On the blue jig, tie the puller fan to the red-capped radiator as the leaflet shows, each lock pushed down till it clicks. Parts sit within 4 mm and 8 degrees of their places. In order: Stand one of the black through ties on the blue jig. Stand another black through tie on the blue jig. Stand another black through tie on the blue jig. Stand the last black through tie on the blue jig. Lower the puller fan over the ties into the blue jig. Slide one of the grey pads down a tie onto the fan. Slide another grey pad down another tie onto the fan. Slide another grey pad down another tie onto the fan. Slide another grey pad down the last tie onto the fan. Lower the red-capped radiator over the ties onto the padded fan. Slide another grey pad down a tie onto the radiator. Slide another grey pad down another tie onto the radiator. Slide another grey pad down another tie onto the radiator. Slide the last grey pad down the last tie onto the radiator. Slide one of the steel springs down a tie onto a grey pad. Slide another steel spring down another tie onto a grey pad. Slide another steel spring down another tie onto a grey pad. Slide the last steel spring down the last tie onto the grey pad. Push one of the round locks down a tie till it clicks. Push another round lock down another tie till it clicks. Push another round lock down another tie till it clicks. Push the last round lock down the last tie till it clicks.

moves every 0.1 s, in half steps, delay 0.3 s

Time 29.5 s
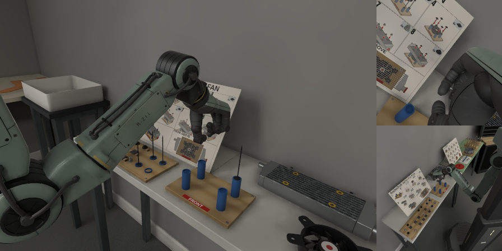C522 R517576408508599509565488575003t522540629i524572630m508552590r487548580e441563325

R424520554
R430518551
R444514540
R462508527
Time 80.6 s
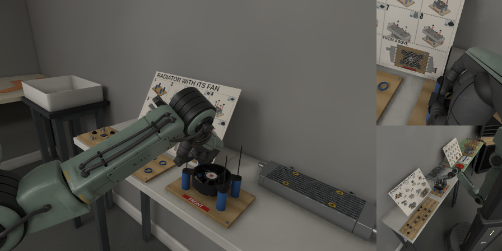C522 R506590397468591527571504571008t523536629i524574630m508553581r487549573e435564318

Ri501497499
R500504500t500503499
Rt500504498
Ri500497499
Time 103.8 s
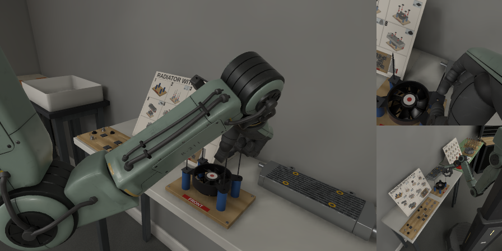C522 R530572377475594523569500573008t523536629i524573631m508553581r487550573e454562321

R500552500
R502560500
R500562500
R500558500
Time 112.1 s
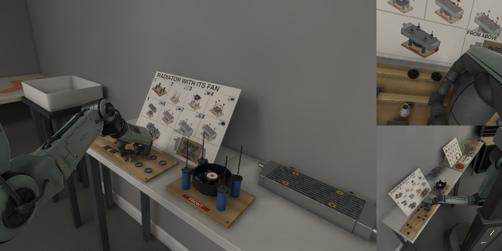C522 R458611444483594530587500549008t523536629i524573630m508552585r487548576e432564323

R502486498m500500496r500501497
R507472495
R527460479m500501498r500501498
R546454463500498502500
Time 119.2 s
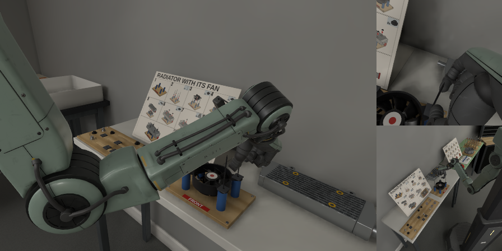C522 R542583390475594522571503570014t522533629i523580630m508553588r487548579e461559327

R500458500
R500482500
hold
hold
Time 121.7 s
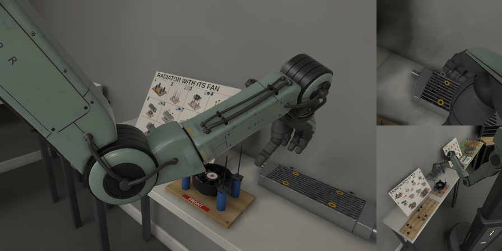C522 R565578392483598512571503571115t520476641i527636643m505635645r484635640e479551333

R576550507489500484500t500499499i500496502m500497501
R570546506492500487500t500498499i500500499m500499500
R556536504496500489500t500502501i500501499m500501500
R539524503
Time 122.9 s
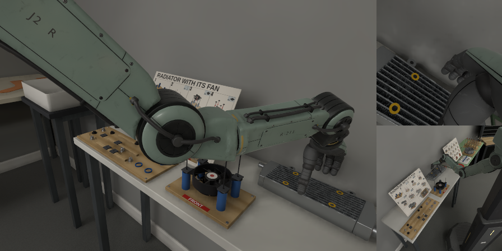C522 R595597394500600500570500571115t520480644i527632645m505633646r484633641e496537340

R500540500
R500544500
R500534500
R498520500
hold
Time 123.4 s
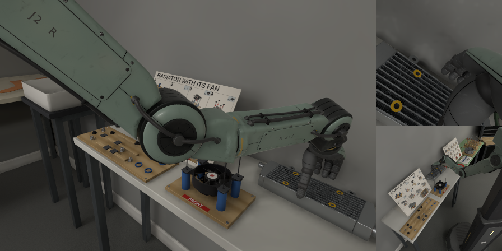C522 R595602394500600500570500571115t520480644i527632645m505633646r484633642e497537340

hold
hold
Rt500502501m500498501r499499501
Rt500506503i500496502m500494503r499495503
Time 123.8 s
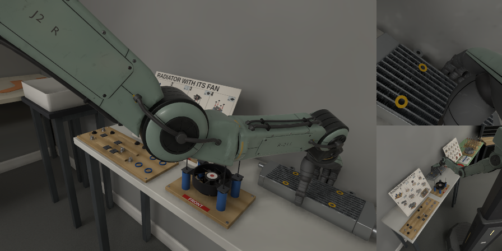C522 R595607394500600500570500571115t520480644i527632645m505633646r484633642e497536340

Rt500509504i500493504m500491503r500492504
Rt500511504i500490505m500489503r500490503
Rt500510502i500490503m500489501r500489501
Rt500508501i500490501m500494500r500495500
Rt500494498i500499500m500495500r500495500
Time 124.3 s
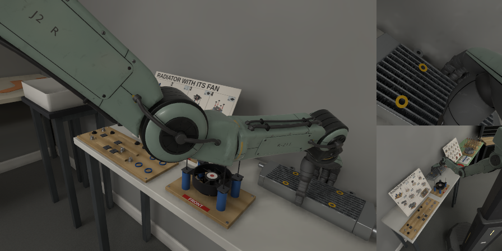C522 R595607394500600500570500571115t519484646i527629647m505627649r484628644e497536340

Rt500499500i500497502m500498501r500495500
Rt500516503i500489503m500494501
Rt501533503i499478503m500490500r500494501
Rt501535502i499477502m500489499r500493501
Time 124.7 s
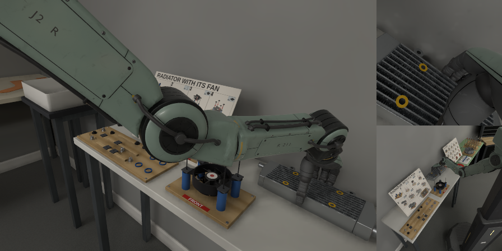C522 R595607394500600500570500571108t520491648i527619649m505618649r484619645e497536340

Rt501537503i500475500m500484499
Rt500535504i500477500
Rt500531505i500480501m500486500r501494501
Rt500529504i500483501m500488499r500495500
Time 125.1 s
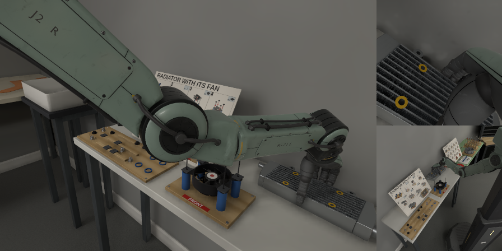C522 R595607394500600500570500571104t520493648i527616651m505616650r484616645e497536340

Rt500529504i500484501r500496500
Rt500542503i500478501m500485499r500494500
R500500500t500545503i500475501m500484499r501493501
R500486500
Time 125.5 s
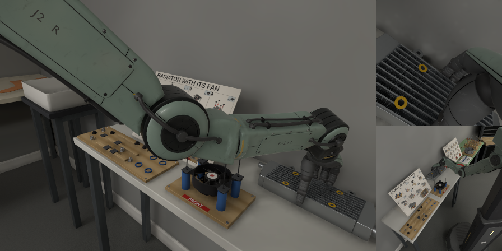C522 R595606394499600499570501571106t520490648i527615650m505616650r484616645e498536340

R496470499m500483499r500492501
R484448501
R466432502
R451420501
R443418502500498500500
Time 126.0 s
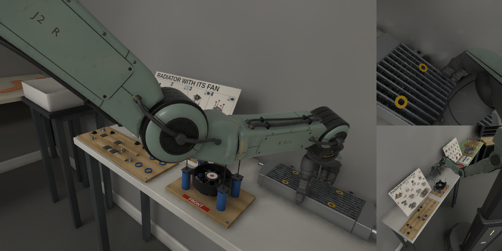C522 R594605394499600499570501571105t520492649i527616650m505616650r484616645e497537340

R440418503
R438416503498498500500
R436414503498496500500
R435414501
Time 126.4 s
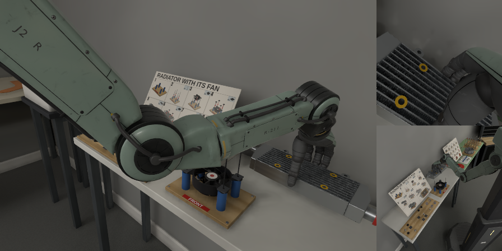C522 R584590394500600500570500571105t520491649i527616650m505616650r483616645e487545338

R435416501498496502500
R436416503t498543502i500474501r501493501
R431420502498498502500
R427422503498496502500
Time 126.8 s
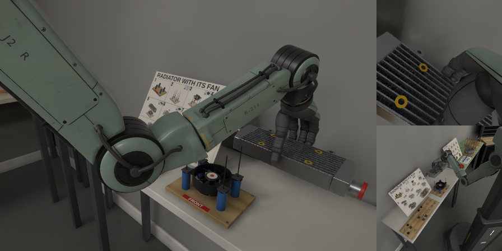C522 R570572395501600500569500573105t520491649i527616650m505616650r483616645e480549337

R419434502
R411450502498496502500
R407482502
R405510503
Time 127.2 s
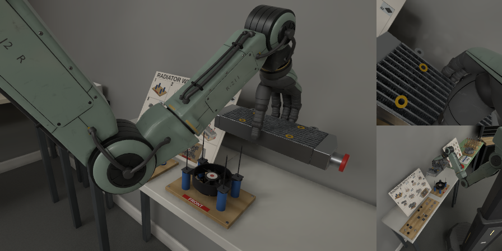C522 R555556395500600499567500574105t520492649i527616650m505616650r484616646e477551339

R413528503498498502500
R429534502
R449530501500498502500
R467522500
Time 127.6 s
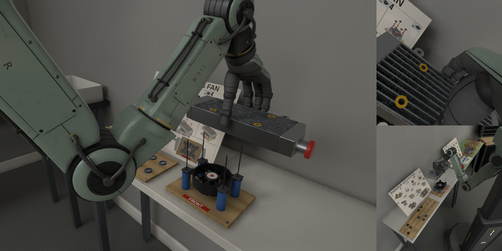C522 R535553395500600499566501575105t520492649i527616650m505616650r484616646e466556338

R484512499t497542503m501483500r501494500
hold
hold
hold
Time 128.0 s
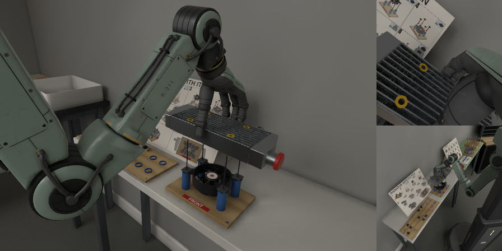C522 R523560395499600499565501576105t520492649i527616650m505616650r484616646e455560333

R500494500
hold
hold
R498502500498500498500
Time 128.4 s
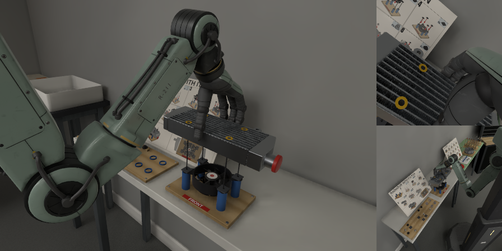C522 R522561395499600499565501576106t519491649i528615650m506616650r484616645e454560332

R498510502495500497500
R500516500495500497500t500542503r500493501
R500518500
R500528500
R498542498
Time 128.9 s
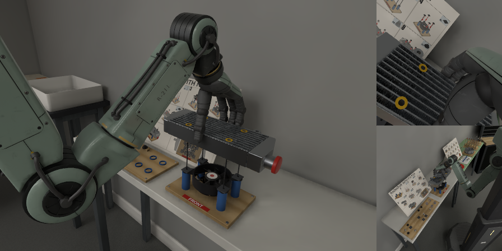C522 R522563396500600497565502576106t519491649i528616650m506616650r484616645e453560332

R498552498
R500556498
R500556498
R498552498
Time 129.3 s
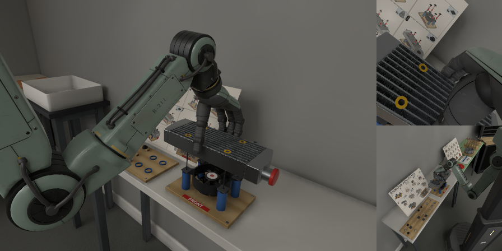C522 R522572396500600497565503576106t519491649i528615650m506616650r484616646e450562330

R498538500
R498522498
R500506500
R500498500
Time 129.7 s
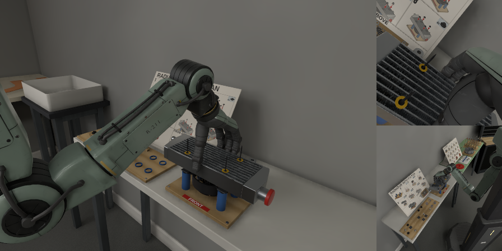C522 R522585396500600496565503576106t519491649i528615650m506616650r484616646e444563325

hold
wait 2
R500496500
hold
hold
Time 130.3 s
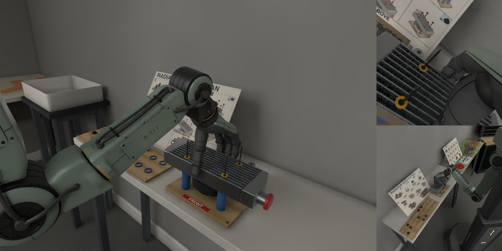C522 R522587396500600497565502576106t519491649i528615650m506616650r484616646e442563324

Rt500541503i499474501m500483499r500494500
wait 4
R500500500t500528504i500481502m500488500r500495500
Rt500508502i500495501m500497500r500499500
Rt500500499i500501500m500501500r500501500
hold
Rt500500499i500501500m500501500r500501500
Ri500501500m500501500r500502500
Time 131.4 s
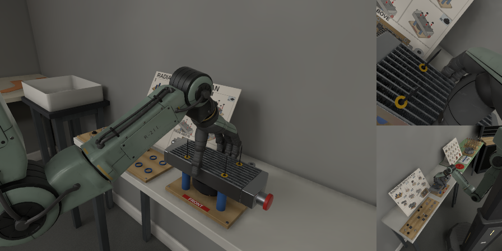C522 R522587396500600497565502576108t520489648i527616650m505616650r484616645e442563324

Rt500496498i500503500m500504500r500504500
Rt499491496i500504501m500509500r500508500
Rt497489494i500513496m500514496r500514496
Rt500491495r500512496
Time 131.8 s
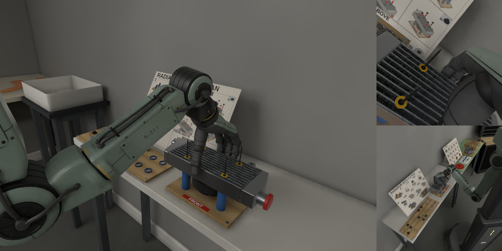C522 R522587396501600497565502576110t520489647i527618650m505618650r484618645e442563324

Rt500496498
Rt501499500i500503498
R500496498t500501501
R500484498
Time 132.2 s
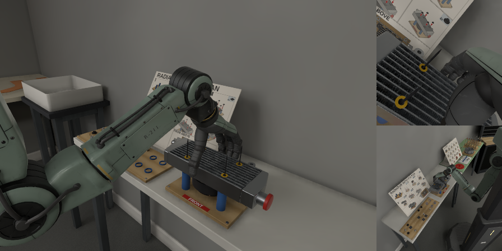C522 R522587396501600497565502576115t519478641i527630646m505632647r483632642e442563324

R500472500t500502502
R500462500
R500456500
R500464500
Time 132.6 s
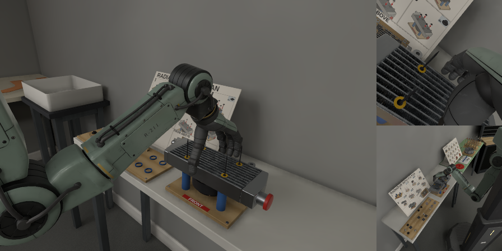C522 R522585396501600497565502576115t519478642i527632645m505633646r483633641e443563325

R500474500
R500486500
R500496500
hold
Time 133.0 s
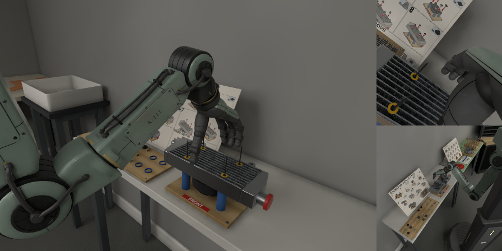C522 R522577396501600497565502576115t519479644i527632645m505633646r483633641e446563327

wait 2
Rt500502501i498499501m500490501r500497501
Rt500504502i496497502m500456494r500476501
Rt500506503i494494503m501432472r501432484
Rt500507503i494494502m502437453r502424454
Rt500505502m503465453r503446439
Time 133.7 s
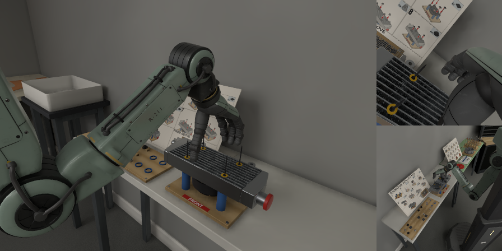C522 R522576396501600497565502576115t519480644i526632645m505626647r483631642e447562328

Ri498498501r502481456
hold
Rt500499500m500499496r500500495
hold
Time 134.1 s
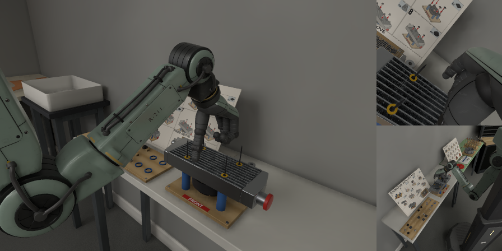C522 R522576396501600497565502576083t519487647i520625648m507554597r486549590e447562328

hold
Rm500500499
R500494500t500502501i500493502
R500474500t500506502i500490502
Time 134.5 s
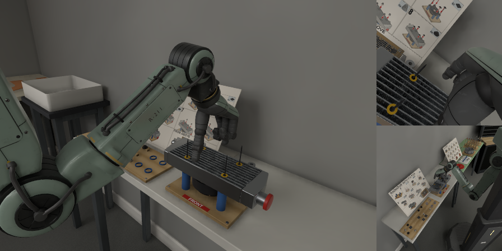C522 R522576396501600497565502576083t519486647i519625648m508553590r486548580e447562328

R496454503t500509501i500488501
R482446515500500502500t500511501i500489500
R465450531t500510500i500490500
R447472544t500510500i500490499
R436494550t500510500i500489493
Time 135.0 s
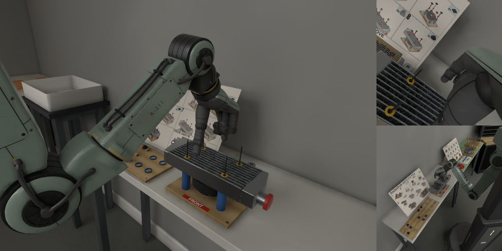C522 R522570396501600497565502576072t519492649i519615650m508553590r486548580e449562329

R432508551t500509498i501489487
R434518550t500509493i502491483
R436526550502498500500t501510487i502492487
R438530550t502510483i502491493
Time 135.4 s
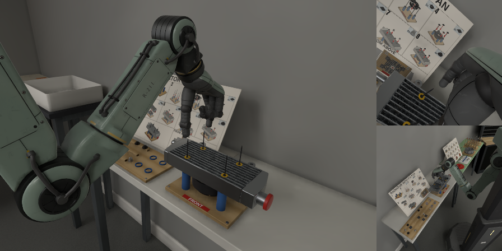C522 R511564405500600497565503576052t519505649i519600648m508553590r486548580e449561334

R440534549t502509486i501490498
R439536547502500502500t502509492i501495500
R439538547t501510497i501495500
R441538547502498502500t500509499
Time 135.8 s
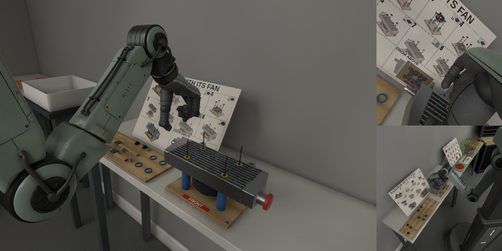C522 R496569416501600497565502576032t521519637i522588631m508553590r486548580e443562333

R441538545t500506500
R439538545t500497499i500496499r500500499
R439536547502500500500t501503498i501491497m500500497r500500497
R442536549504500499500t500499500i500501500m500499500r501500500
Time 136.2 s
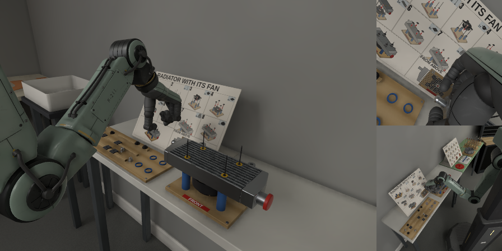C522 R483577427500600497565502576017t522530629i523580630m508553590r486548580e438563333

R441538547t500502501m500500501
R439538545502498502500t499501501i499505502
R439536547
R441536547t500501500
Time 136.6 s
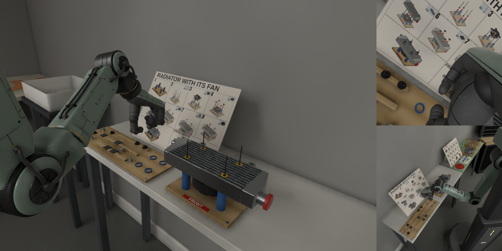C522 R469586437500600498565501576011t523533627i524574629m508552588r486548578e436562335

R441536547
R439536547
R439536545
R445534544502498500500
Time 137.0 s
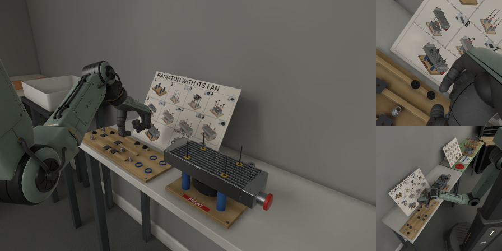C522 R456594448500600499564501577013t522534628i523579631m508552590r487548580e433561340

R455528534
R470518524
R486508511502500502500
hold
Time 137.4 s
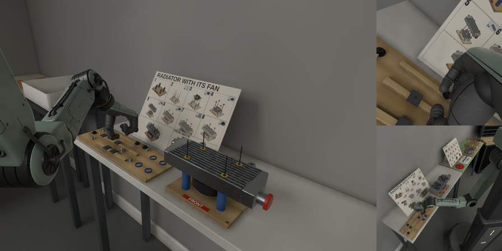C522 R443603458500600499564501577013t522534629i523579631m508552590r487548580e430559348

hold
hold
R500500500
hold
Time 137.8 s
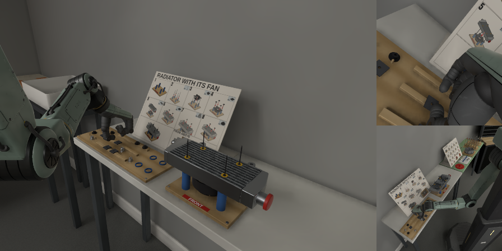C522 R438605461500600500564500577013t522534629i523579631m508552590r487548580e429558350

R500502500
R500514500
R500526500500502500500
R500526500
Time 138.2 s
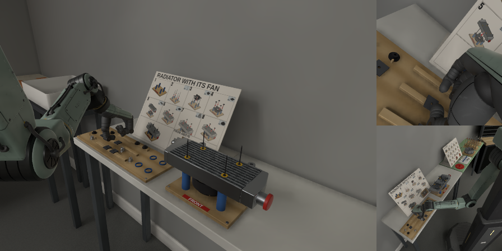C522 R438605461500600500563500577013t522534629i523579631m508552590r487548580e429558350

R498518500
hold
hold
hold
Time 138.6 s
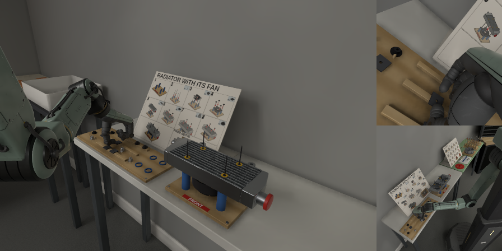C522 R438610461500600500564501577013t522534629i523579631m508552590r487548580e429558350

Rt500503500i501496500
Rt500504500i501495500
Rt500504500i501495500
Ri500495500
Rt500497500i500499500
